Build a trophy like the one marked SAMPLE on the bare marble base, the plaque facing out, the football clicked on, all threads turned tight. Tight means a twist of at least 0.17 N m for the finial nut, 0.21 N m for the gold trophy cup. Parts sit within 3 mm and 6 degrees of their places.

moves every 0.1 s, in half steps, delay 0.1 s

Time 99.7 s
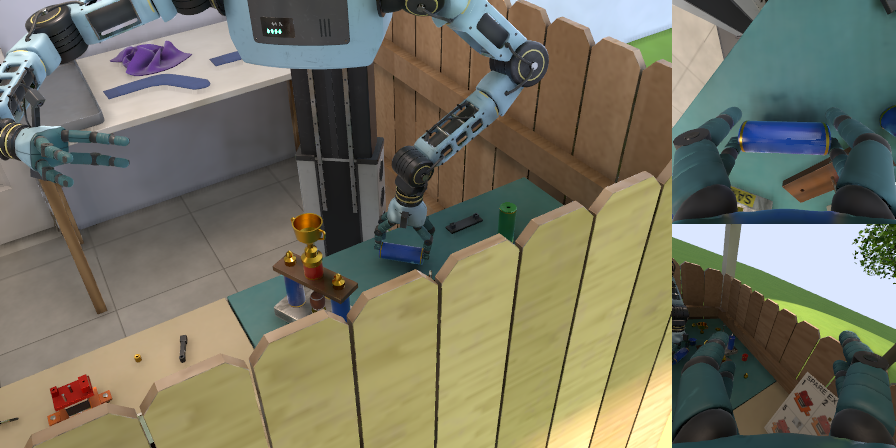C538 R394635468593507463468465412112t519434631i519566631m481566631r481434631e352621564 L518747538490599505596511474087t519551631i519448631m481445630r481555630e581655568

Lm500538498r500461498
hold
Lm500539498r500460497
hold
L502506500m500540498r500459497
L502514500
L502520500m500541497r500458497
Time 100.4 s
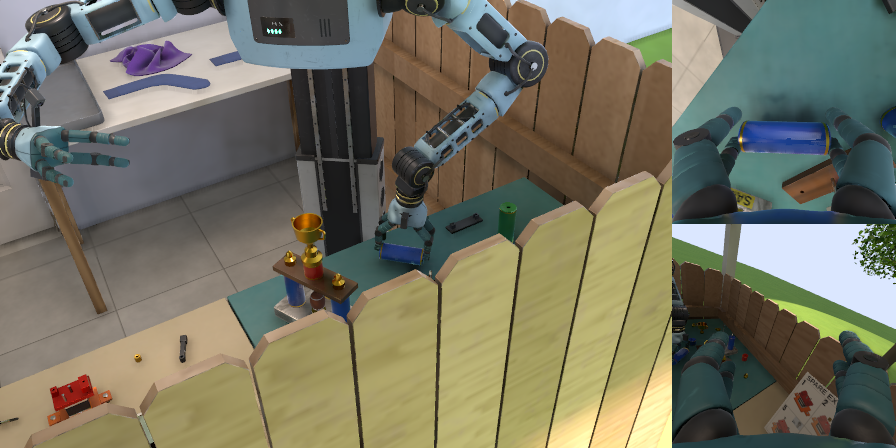C538 R394635468593507463468465412112t519434631i519566631m481566631r481434631e352621564 L518748538490599505596511474087t519551631i519448631m481445631r481555630e581655568

L502522500
L502518502m500542497
L502516502r500457497
L502512502m500543497
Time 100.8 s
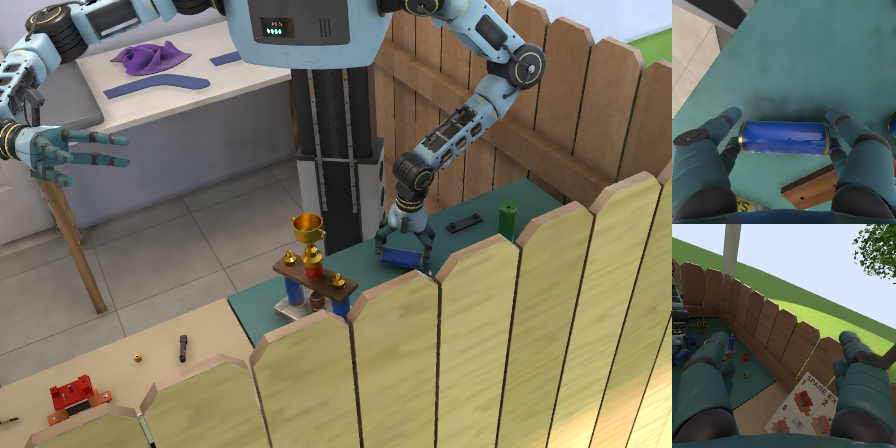C538 R393635468593507463468465412112t519434631i519566631m481566631r481434631e352621564 L518751538490599505596511474087t519551631i519448631m481445630r481555630e580657568

Lr500456497
hold
Lm500544497
Lr500455497
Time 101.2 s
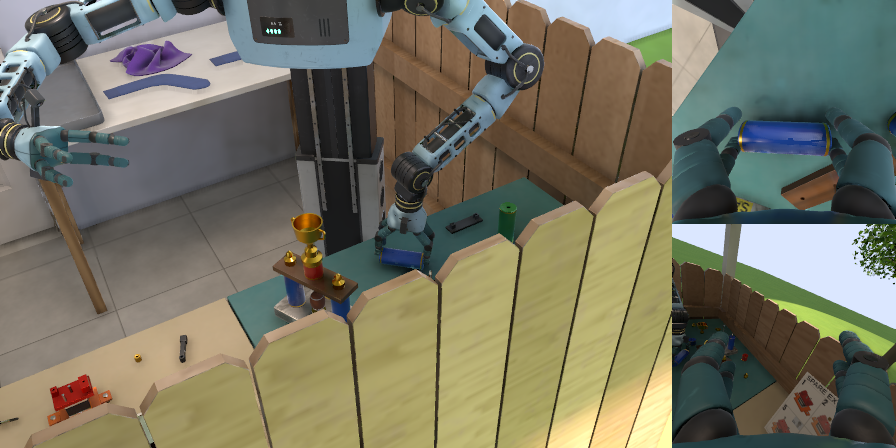C538 R393635469593507463468465412112t519434631i519566631m481566631r481434631e352621564 L518751538491600504596510474087t519551631i519448631m481445630r481555630e579657568

Lr500455496
Lm500545496r500454496
L502506502500500502500
L502502500500500500500m500546496
hold
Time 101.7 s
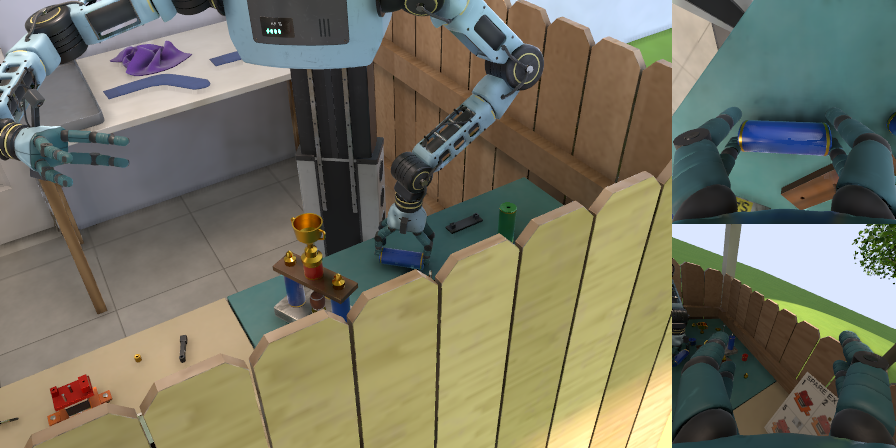C538 R393635468593507463468465412112t519434631i519566631m481566631r481434631e352621564 L518751537491600504596509474087t519551631i519448631m481445630r481555630e579657569

hold
hold
hold
Lt500513500i500488500m500535505r500465505
Lt500515500i500486500m500530507r500470507
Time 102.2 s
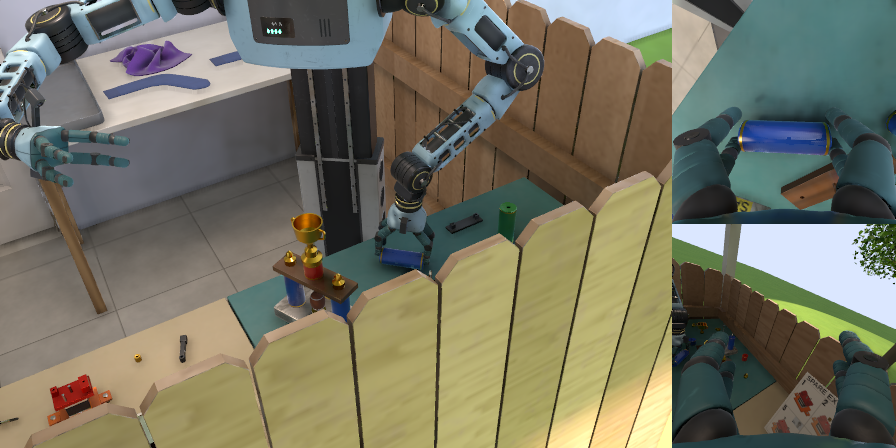C538 R393635468593507463468465412112t519434631i519566631m481566631r481434631e352621564 L518751537492600504596509474088t519552631i519447631m481445631r481555631e579657569

Lm500527507r500473507
L502506502m500525506r500475506
Lm500523505r500477505
Lm500521504r500479504
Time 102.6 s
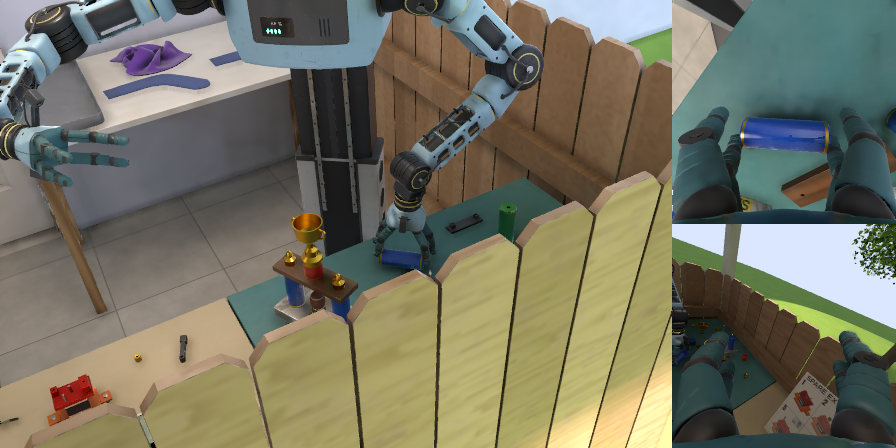C538 R393635468593507463468465412112t519434631i519566631m481566631r481434631e352621564 L518750537492600503596509474112t519566631i519434631m481444635r481556635e579657569

Lm500520503r500480503
Lm500518502r500483503
Lm500516502r500485502
Lm500514502r500487502
Lm500512501r500488502
Lm500510501r500490501
Lm500509501r500492501
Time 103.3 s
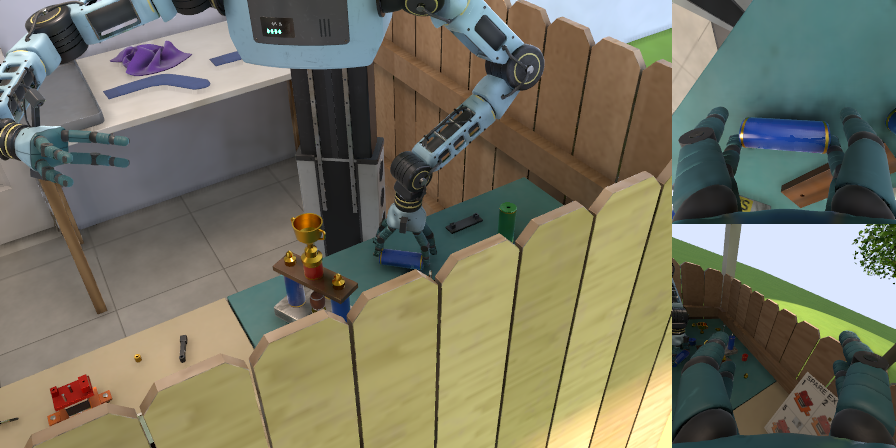C538 R393635468593507463468465412112t519434631i519566631m481566631r481434631e352621564 L518751537491600504596509474112t519567631i519434631m481443634r481557635e579657568

L502504504m500507501r500494501
L502500502m500505501r500496501
L502496502m500503500r500497500
L502494502m500502500r500499500
L502494502m500500499r500501500
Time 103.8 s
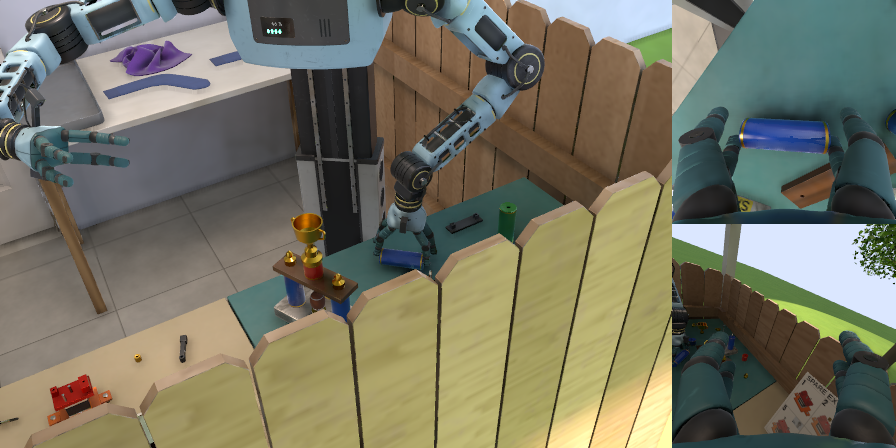C538 R393635468593507463468465412112t519434631i519566631m481566631r481434631e352621564 L518750537491600504596509474112t519567631i519434631m481442634r481558634e579657568

L500494502m500499500r500502500
L500492502m500497500r500503499
L500492502m500494499r500505498
Lm500494498r500506498
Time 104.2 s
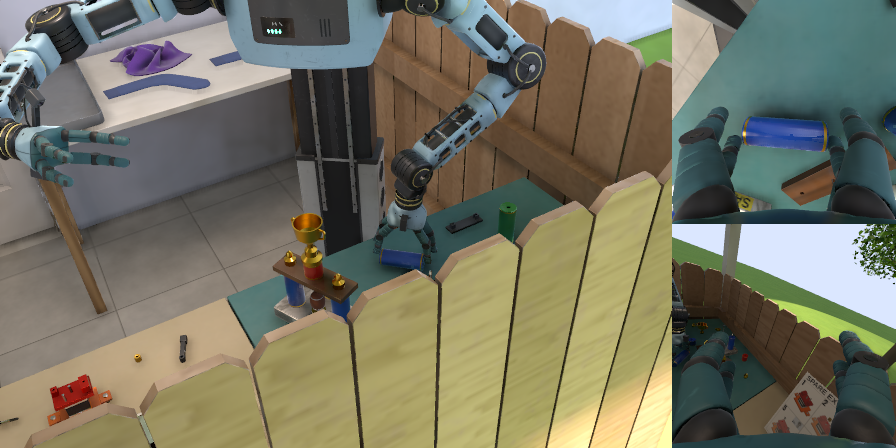C538 R394635468593507463468465412112t519434631i519566631m481566631r481434631e352621564 L518749537491600504596510474112t519567631i519434631m481441633r481560633e580656568

Lm500495498
hold
hold
hold
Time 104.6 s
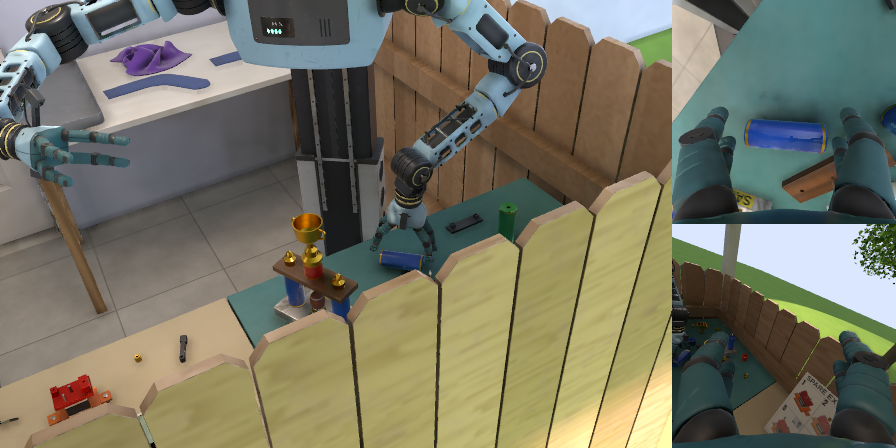C538 R394635468593507463468465412112t519434631i519566631m481566631r481434631e352621564 L518748537491600504596510474112t519567631i519434631m481435631r481565632e580656568

hold
hold
L502474502t500488500i500512500m500512500r500489500
L502446502500494502500
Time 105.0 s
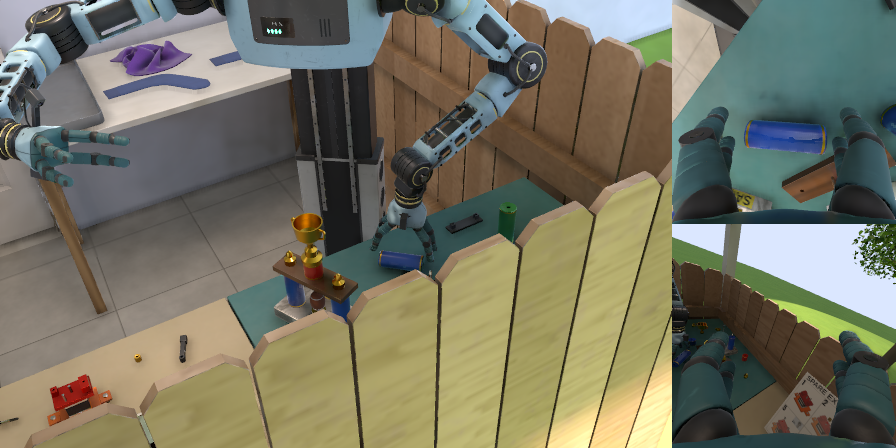C538 R394635468593507463468465412112t519434631i519566631m481566631r481434631e352621564 L518748537491600504596510474112t519567631i519434631m481435631r481565632e580656568

L502438500508466512500t500490499i500511499m500511499r500490499
L502446500516434524500t500490499i500511499m500511499r500491499
L504460500527410530500t500489500i500512500m500512500r500490500e530456525
L504468500535400531500t500488500i500513500m500513500r500489500e525458532
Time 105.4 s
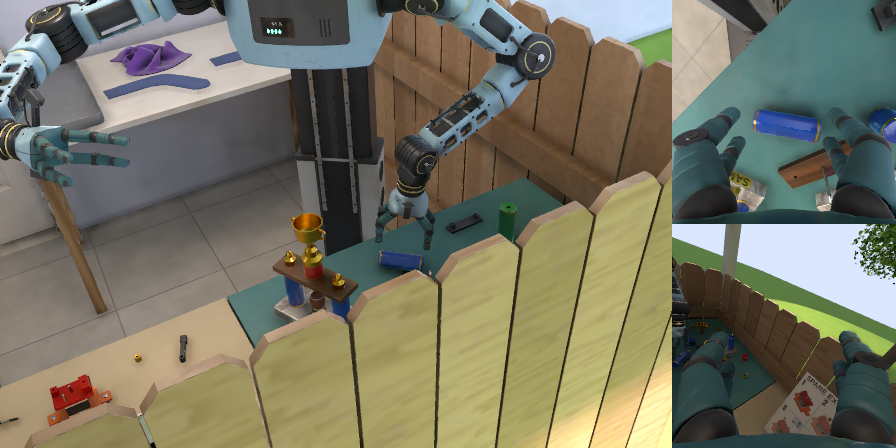C538 R393635468593507463468465412112t519434631i519566631m481566631r481434631e352621564 L518739537485599506598515489088t519552631i519448631m481448631r481553631e585651569

L502474498543398531500t500488500i500513500m500513500r500489500e517466532
L500476496549398531500t500490500i500511500m500505500r500489500e509474530
L498482490553402529500t500495500i500505500m500505500r500491500e501488528
L494488486559406527500t500497500i500503500m500504500r500496500
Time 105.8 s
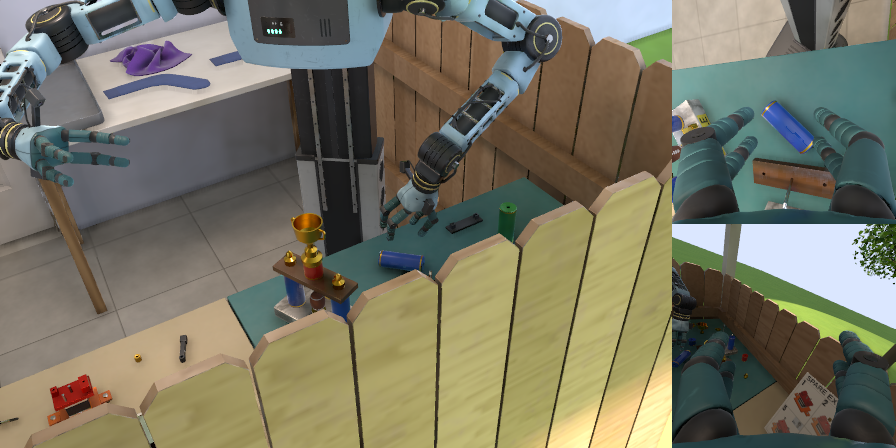C538 R394635468593507463468465412112t519434631i519566631m481566631r481434631e352621564 L518734537463592513584527548058t519537631i519463631m481462631r481540631e588645574

L492502484562412525500t500498500i500503500r500498500
L488516484562420523500t500491499i500513499m500512499r500489499
L486530484548440517500t500497499i500505499m500505499r500494499
L486538484532462511500t500502500i500498500m500499500r500500499
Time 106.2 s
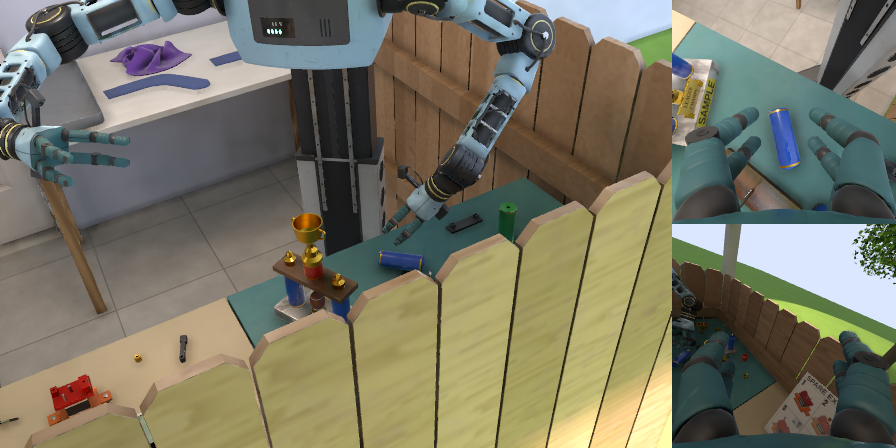C538 R394635468593507463468465412112t519434631i519566631m481566631r481434631e352621564 L516733535443580518544512589048t519532631i519468631m481467631r481534631e585648577

L490532490516482506500r500504500
hold
hold
hold
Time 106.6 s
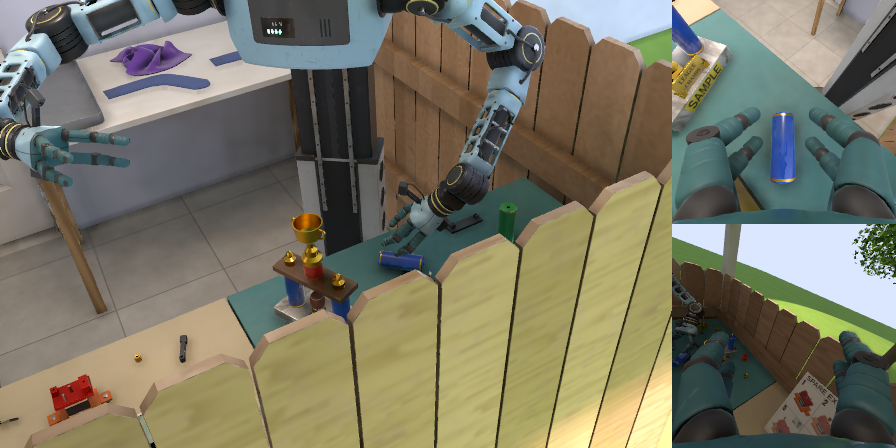C538 R394635468593507463468465412112t519434631i519566631m481566631r481434631e352621564 L514738533436574519528500596050t519534631i519467631m481467631r481533631e581653576

hold
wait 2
L500512500
L500522500500498500500
L502530498
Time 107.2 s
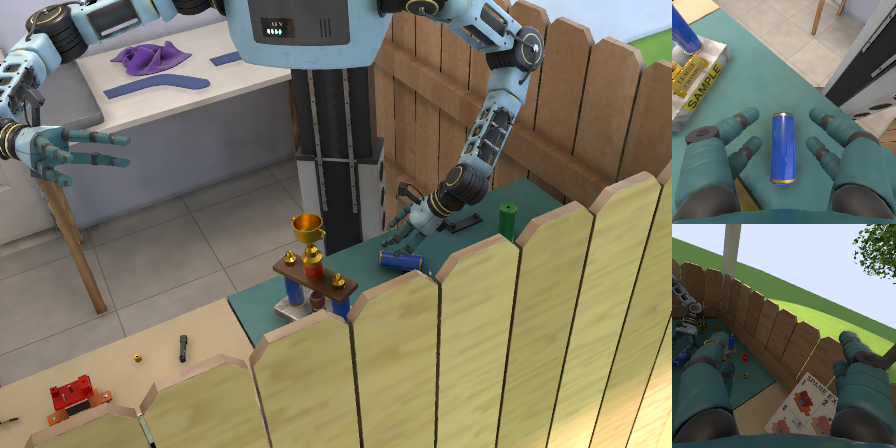C538 R394635468593507463468465412112t519434631i519566631m481566631r481434631e352621564 L514738533436574519528500596051t519534631i519467631m481467631r481534631e580654576

L502532498
L502532500
L500532502
L500532500
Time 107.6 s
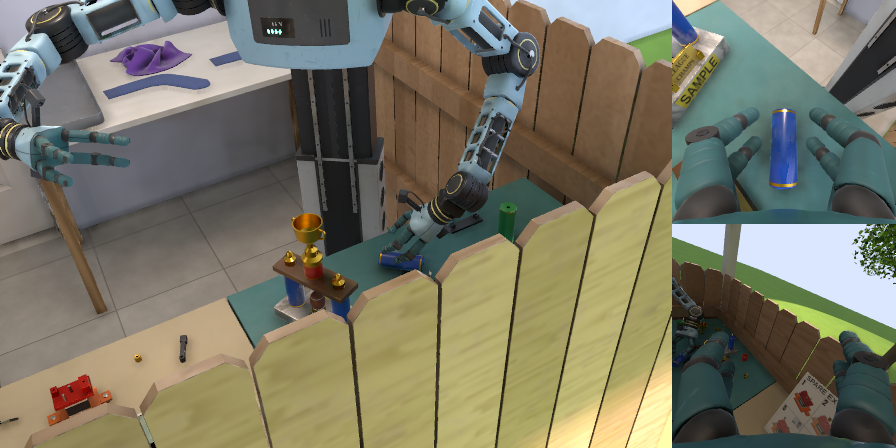C538 R394635468593507463468465412112t519434631i519566631m481566631r481434631e352621564 L514743533435574519528500596051t519534631i519466631m481467631r481534631e578656576

L502532502
L502532502
L502532502
hold
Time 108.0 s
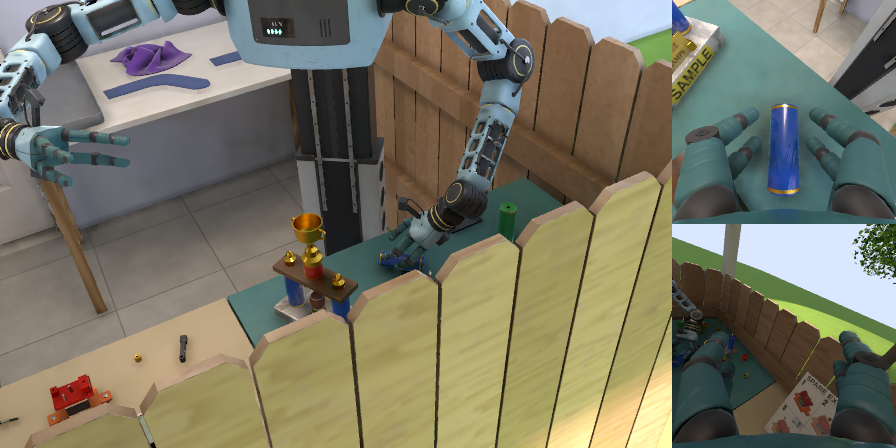C538 R394635468593507463468465412112t519434631i519566631m481566631r481434631e352621564 L514748533435574518528500596051t519534631i519466631m481467631r481534631e576659575

L500514500
hold
hold
hold
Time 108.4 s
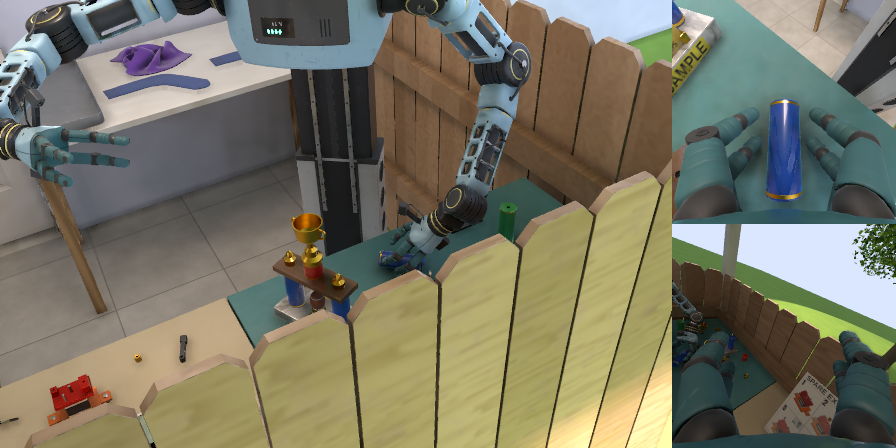C538 R394635468593507463468465412112t519434631i519566631m481566631r481434631e352621564 L514750532435574518528500596051t519534631i519466631m481467631r481534631e574660574

Lt500494500i500506500m500506500r500494500
Lt500488500i500512500m500512500r500488500
Lt500488500r500488500
Lt500494499i500511498m500511498r500489498
Lt500487495i500522492m500523492r500477492
